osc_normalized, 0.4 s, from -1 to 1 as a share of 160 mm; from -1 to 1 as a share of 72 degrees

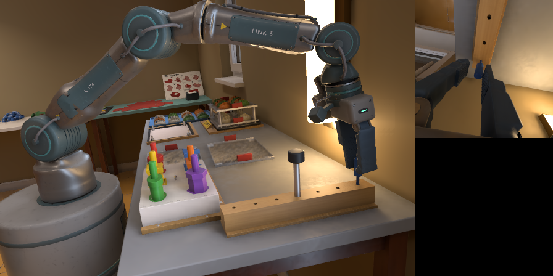R 654 -431 92, 16 -4 -99, 26 97 0, 30. Base. Camera 197 -886 336, 28 92 -26, 94 -32 -11

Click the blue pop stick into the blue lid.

[-0.002, -0.007, -0.021, 0.000, 0.000, 0.000, 0.33, 0.000, 0.000, 0.000]
